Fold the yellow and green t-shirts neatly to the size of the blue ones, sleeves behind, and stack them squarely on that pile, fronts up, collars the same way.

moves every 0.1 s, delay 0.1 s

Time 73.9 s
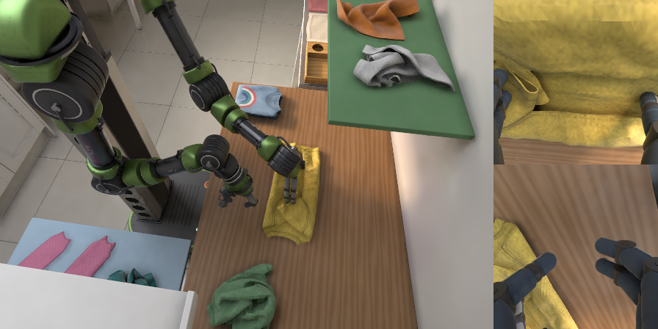C560 R493715343500600500413500549039t500472646i512528647m488527647e398693355 L542737370519598488530506595126t500575646i512426647m488426647e468675422

L496503507499513501500
L497503507499513501500
L497503507499513501500t500499500
L497503507499512500500
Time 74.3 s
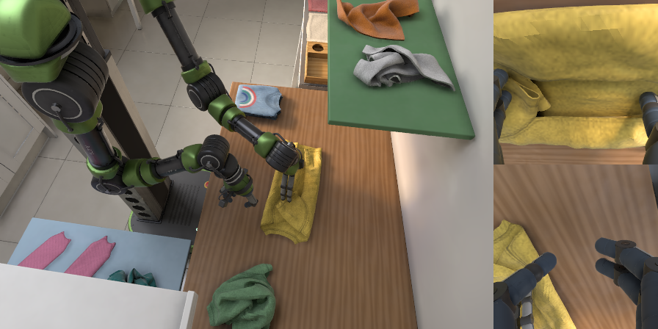C560 R493715343500600500413500549039t500472646i512528647m488527647e398693355 L541737371517598486543506590126t500575645i512426647m488426647e466678425

L496503507499512500500
L496503507499511500500
L497503506499509501500
L498502505499507501500
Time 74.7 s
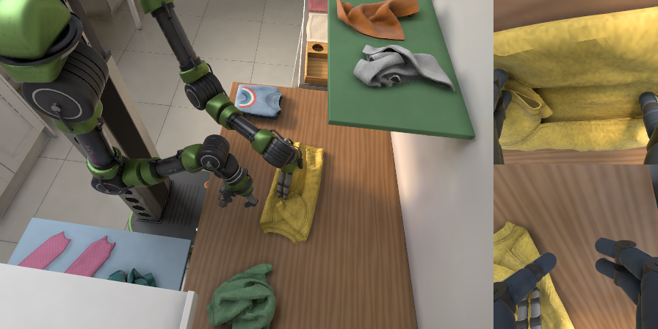C560 R493715343500600500413500549039t500472646i512528647m488527647e398693355 L541737373515598484554505584126t500574645i512426647m488426647e463681429

hold
hold
hold
hold
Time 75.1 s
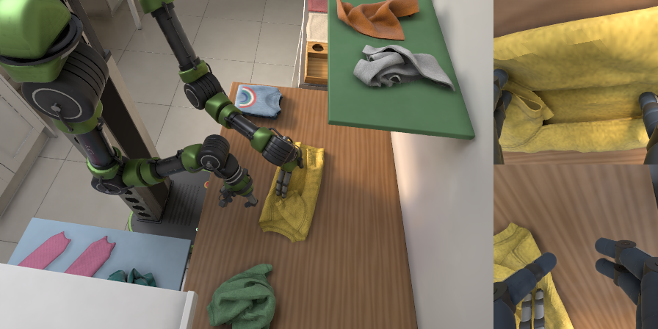C560 R493715343500600500413500549039t500472646i512528647m488527647e398693355 L540737374514598484557505582126t500574645i512426647m488426647e462682430

hold
L499503501501501503500
L499503501503501504500
L499503501504501506500
L499502501505500507500
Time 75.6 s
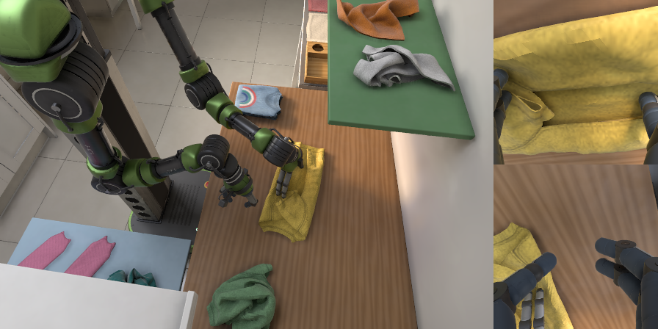C560 R493715343500600500413500549039t500472646i512528647m488527647e398693355 L540737373512598486558504581126t500574645i512426647m488426647e463681429

L499502501505500507500t500500501
L499502501505500507500
L499502501504500505500
hold
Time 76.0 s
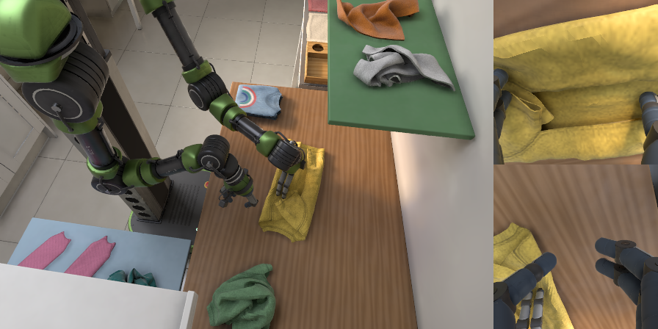C560 R493715343500600500413500549039t500472646i512528647m488527647e398693355 L540737373506600492558503582126t500575646i512426647m488426647e466678426

hold
Lt500499500
L498502503499502501500
L497503503499504501500
L497503504500506501500t500499500m500499500
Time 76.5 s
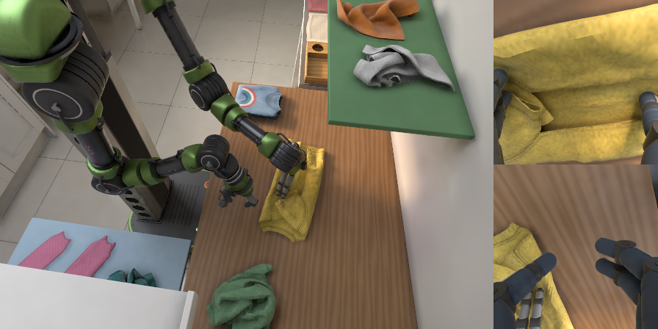C560 R493715343500600500413500549039t500472646i512528647m488527647e398693355 L540737373504600494558503582126t500575646i512426647m488426647e467677424

L496503505500508501500
L496502506500510501500
L496502506499511501500
L496503506499512500500i500501500m500501500
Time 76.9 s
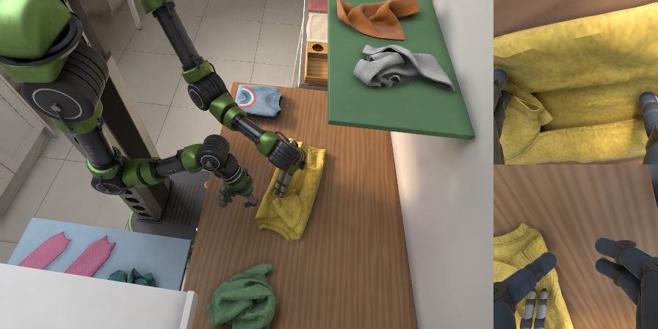C560 R493715343500600500413500549039t500472646i512528647m488527647e398693355 L540737374504600494564503577126t500575646i512426647m488425647e466678426

L496503506499512500500
L496502506500512500500
L496502506500512501500
L497503505500510501500
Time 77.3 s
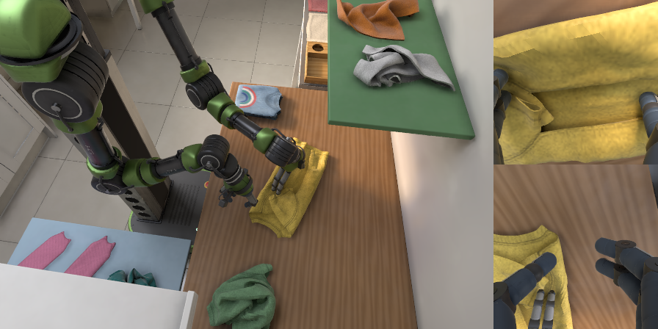C560 R493715343500600500413500549039t500472646i512528647m488527647e398693355 L539737376503600493573503568126t500575645i512426646m488426647e463681429

L497502504499508501500
hold
Lm500500499
hold
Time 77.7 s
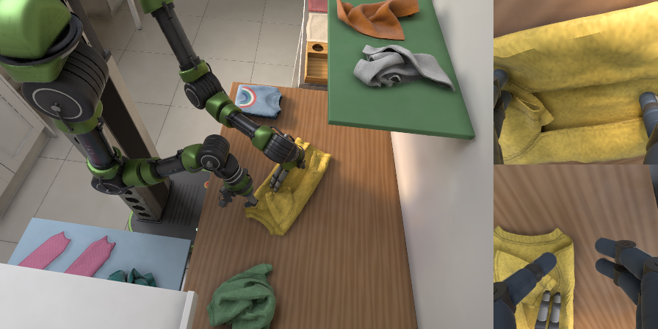C560 R493715343500600500413500549039t500472646i512528647m488527647e398693355 L538737377502600493579503562126t500575645i512426646m488426647e462682431

hold
hold
L499503501500501501500
L499502502500502501500m500500501
L499502502500503501500
